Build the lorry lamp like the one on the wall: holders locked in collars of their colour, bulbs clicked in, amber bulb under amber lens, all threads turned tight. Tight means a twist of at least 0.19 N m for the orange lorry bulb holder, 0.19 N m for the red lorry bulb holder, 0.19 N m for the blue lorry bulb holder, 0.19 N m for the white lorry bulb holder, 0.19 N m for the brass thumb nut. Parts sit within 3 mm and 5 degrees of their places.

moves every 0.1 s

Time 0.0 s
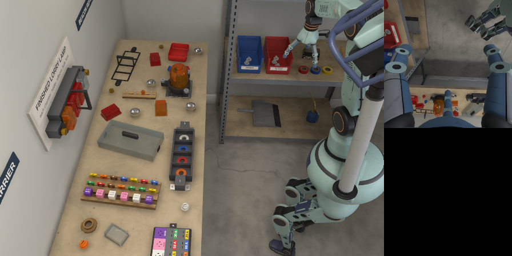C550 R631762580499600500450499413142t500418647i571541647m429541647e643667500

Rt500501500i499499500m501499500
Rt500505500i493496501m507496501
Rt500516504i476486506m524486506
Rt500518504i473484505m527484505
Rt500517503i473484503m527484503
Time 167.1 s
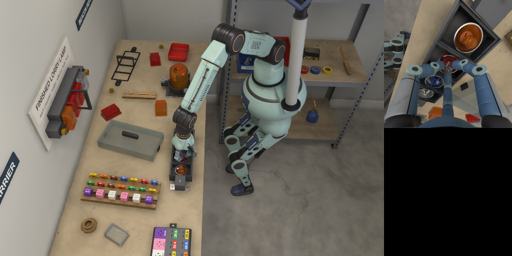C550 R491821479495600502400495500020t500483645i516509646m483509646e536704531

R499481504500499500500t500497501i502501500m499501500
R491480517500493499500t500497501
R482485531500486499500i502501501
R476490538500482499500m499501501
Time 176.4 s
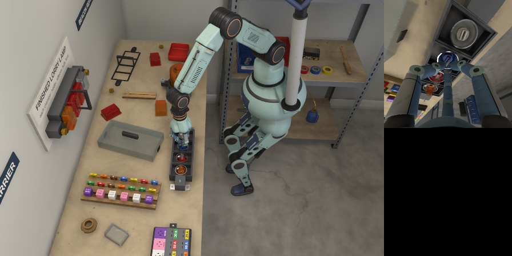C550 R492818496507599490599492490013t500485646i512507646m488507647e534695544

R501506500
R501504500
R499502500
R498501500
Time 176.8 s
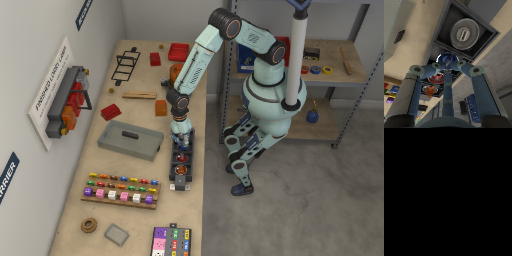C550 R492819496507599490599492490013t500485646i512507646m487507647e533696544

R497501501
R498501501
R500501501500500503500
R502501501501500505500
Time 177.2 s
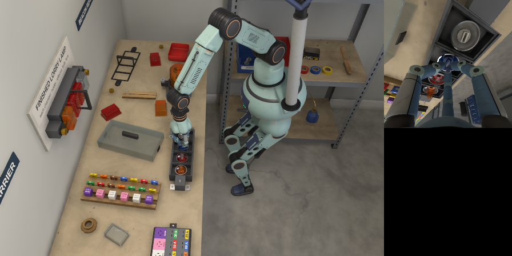C550 R491820496505599490599494490013t500485646i512507646m487507646e533696544

R503502499505500505500
R503502497509500505500
R502502496508500503500
R501501497505500501500
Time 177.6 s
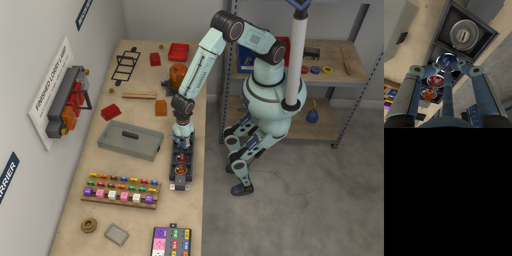C550 R492821495500600500599500490013t500485646i512507646m487507646e535696541

R500501499503500500500i484491490m518492489
R500502499502500500500
hold
hold
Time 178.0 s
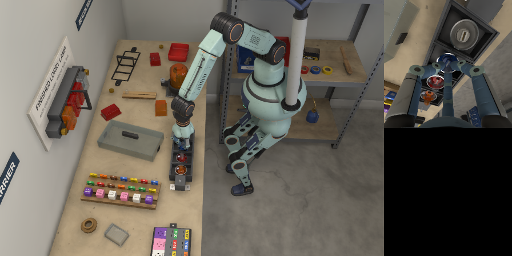C550 R492821495500600502599501490013t500485646i512507646m488507646e535698540

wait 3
R500503500t500517490i477487484m523488484
R500506500t500520489i474486481m526486481
R500508500t500520488i473486480
R500511500t500520489m526486481
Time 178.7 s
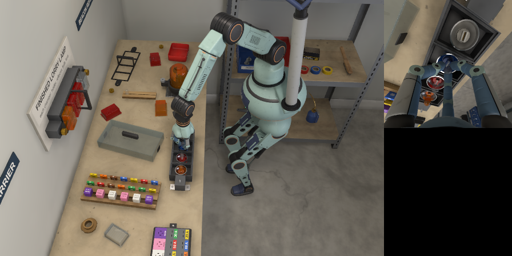C550 R492822495499600502599501490012t500486646i512507646m488507646e535698539

R500513500i474486481
R500513500
R500514499
hold
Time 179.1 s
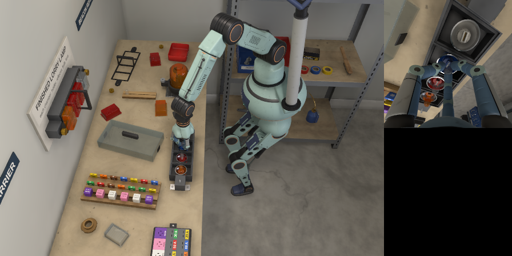C550 R492822495499600502599501489011t500486645i512507645m489507645e534698539

R501514500
hold
R501510500
R501507500
R500503499
R500499499
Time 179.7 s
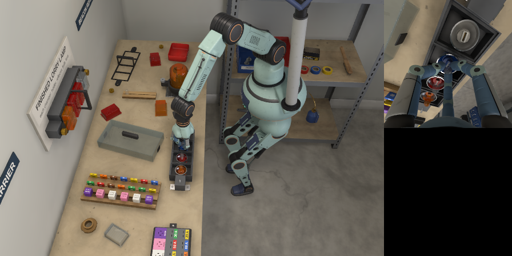C550 R492822495500600502599501489012t500486646i512507645m488507645e535698539

R501497500
R501496500
hold
Rt500521488i474485481m526485481
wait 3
R500498500t500511495i486492492m514492492
R500499500t500499500i499500500m501500500
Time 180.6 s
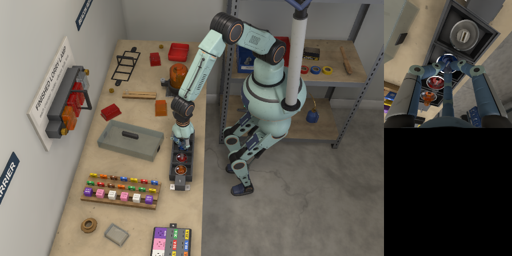C550 R492821495500600502599500490012t500485646i512507646m488507646e535698540

R500500500t500498500i502501500m498501500
Rt500496500i503502500m497502500
R500500500m497502499
R500497501
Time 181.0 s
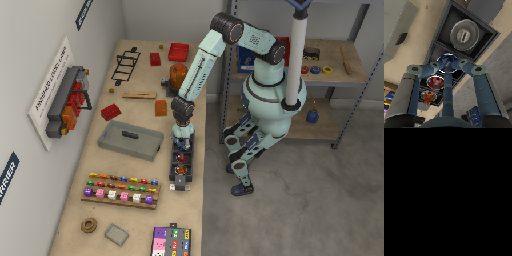C550 R492821495500600502599501490020t500481646i516508646m485509646e535698540

R500488501t500499500i502501500m498501500
R498480504500502500500t500499500i502501500m498501501
R487479516500508500500t500499500i502502500
R476485529500516500500t500499500
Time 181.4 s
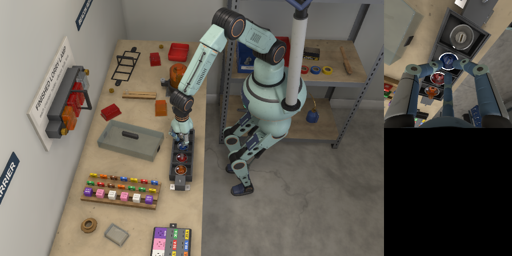C550 R490814498500600502599501484024t500480646i517510646m483510646e536694543

R470490536500520500500t500499500m499501500
R468494538500521500500
R468496538500521500500
R469496539500521500500
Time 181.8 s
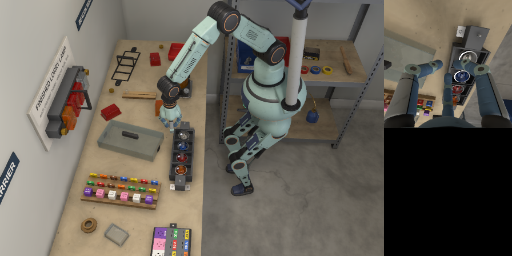C550 R477811514501600502589500455026t500479646i518511646m482511646e532693552

R469497539500521500500
R468498538500521500500
R469499537500521501500
R469499538500521501500
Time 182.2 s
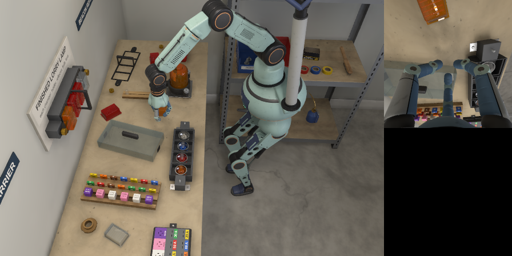C550 R463810531501600501571500429026t500479646i518511646m482511646e526695560

R469498538500520500500
R468499538500521500500
R469500537500521501500
R469500537500520501500
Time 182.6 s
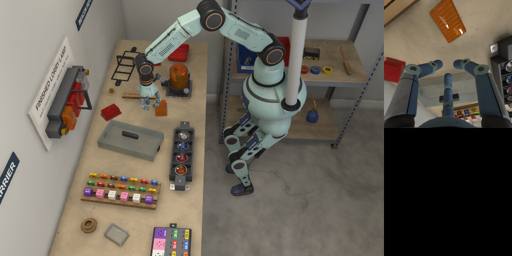C550 R449810547501600500545500411026t500479646i518511646m482511646e519700567

R469501538500521501500
R469501538500521501500
R469501538501521501500
R469502537501520500500
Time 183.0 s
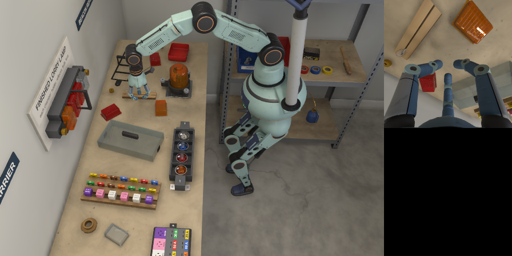C550 R436810564501600500515500401026t500479646i518511646m482511646e512708574

R469503537500518500500
R468504539500515501500
R467506540500509501500
R468509538
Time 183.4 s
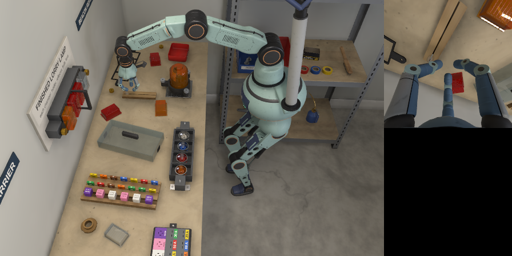C550 R422812580501600500494500400026t500479646i518511646m482511646e504724583

R477513527
R487514516
R495509506
R498503501
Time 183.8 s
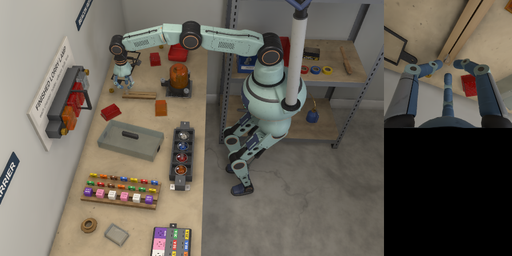C550 R415817588501600500494500400026t500479646i518511646m482511646e500738587

hold
hold
hold
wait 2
R500508501
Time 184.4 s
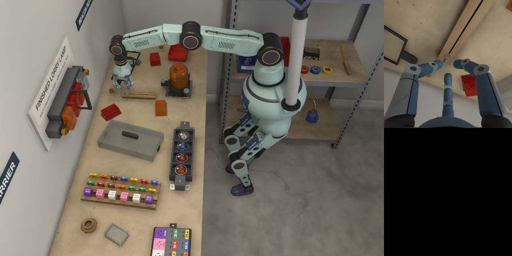C550 R415817588500600500494500400026t500479646i518511646m482511646e500738587

R500516501
R500518501
R500517501
R500514501501500501500
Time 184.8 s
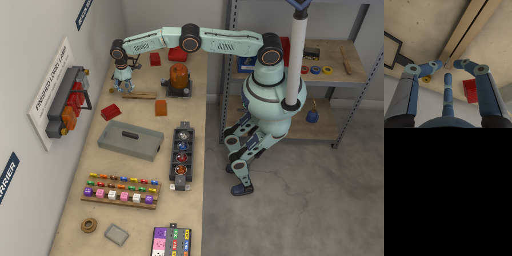C550 R415824589500600500494500400026t500479646i518511646m482511646e500742587

R500511500
R500506499
hold
hold
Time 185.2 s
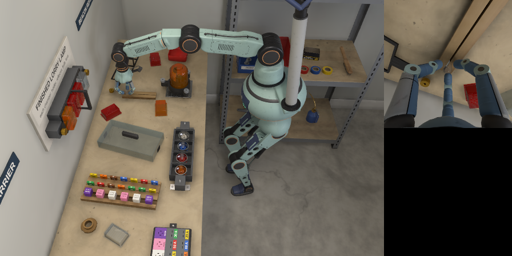C550 R415827589500600501494501400026t500479646i518511646m482511646e500743587

hold
Rt500504500i496498500m503498500
hold
Rt500504500i496498500m503498500
Rt500504500i496497500m504498500
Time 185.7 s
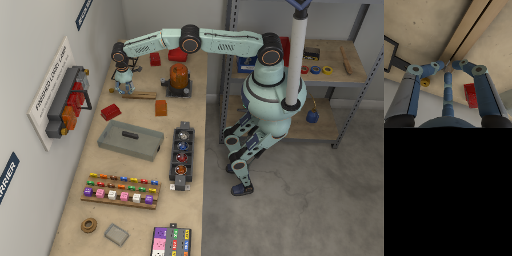C550 R415827589500600501494501400019t500483646i515509646m484509646e500743587

Rt500504500i496497500m504498500
Rt500500501i498499500m504498500
Rt500504498i494497497m505497497
Rt500509495i488493493m511494493
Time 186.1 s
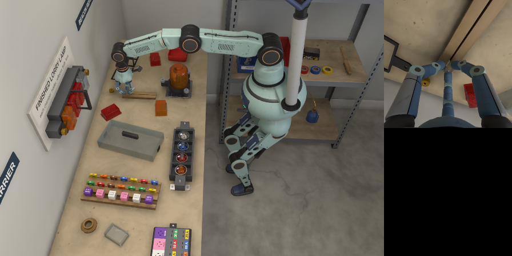C550 R415827589500600501494501400015t500484647i513508647m486508647e500743587

R500499500t500513492i484491489m515491490
R500493500t500512494i484491490
R502487498500501500500
R511485489500506500500
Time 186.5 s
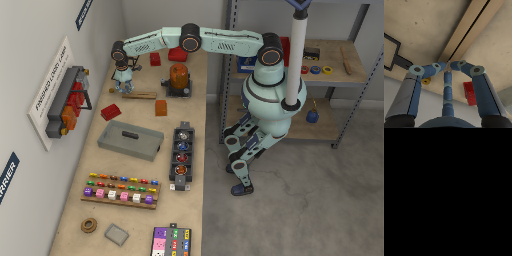C550 R415824588500600501493501400013t500486646i512507646m487507646e500740586

R520484479500512500500i485492491
R528486472500517500500
R531489470499518500500
R532490469499519500500
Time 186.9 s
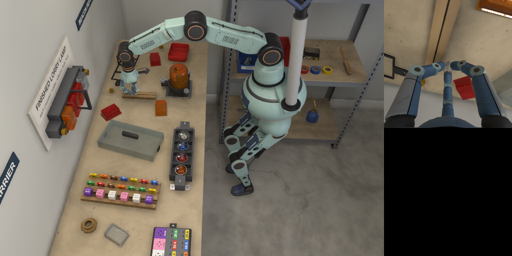C550 R426818577499600500471500404013t500486646i512507646m487507646e506720581

R532492469500519500500
R532493468500519499500
R533493468499519499500
R532494469499519500500
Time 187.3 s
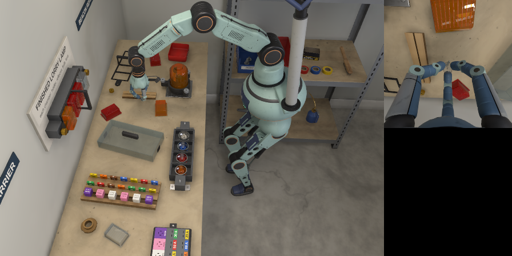C550 R441815564499600500445500417013t500486646i512507646m487507646e514706574

R532494469500519500500
R533495468500519499500
R532495468499519499500
R532496468499519500500
